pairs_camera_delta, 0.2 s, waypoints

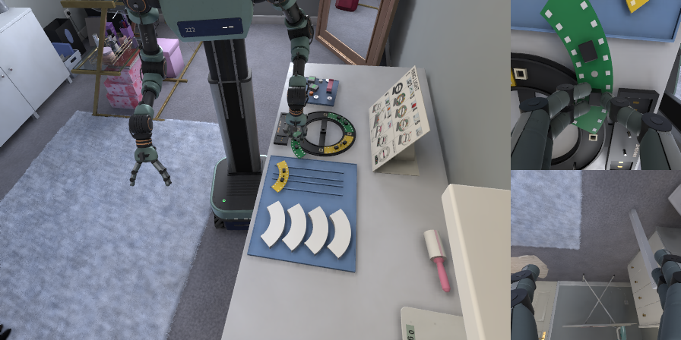R -422 49 1283, 5 95 29, 100 -3 -8, 126, tips 0 -75 146, 12 74 147, -12 74 147. L 184 -151 1464, 8 64 77, -98 -9 18, 9, tips 0 13 145, 12 -13 146, -12 -14 146. Base. Camera 1121, -8 -63 -77

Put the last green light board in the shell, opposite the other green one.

R: position x=+0 y=+0 z=+0 index index_x=+0 index_y=+0 index_z=+0 middle middle_x=+0 middle_y=+0 middle_z=+0 | L: position x=-7 y=-17 z=+14 rotation rx=-1.6 ry=-12.8 rz=-15.5 grip=-9 thumb thumb_x=+0 thumb_y=-9 thumb_z=-3 index index_x=+0 index_y=+7 index_z=-3 middle middle_x=+0 middle_y=+7 middle_z=-2 | base forward=+0 left=+0 turn_left=+0.0
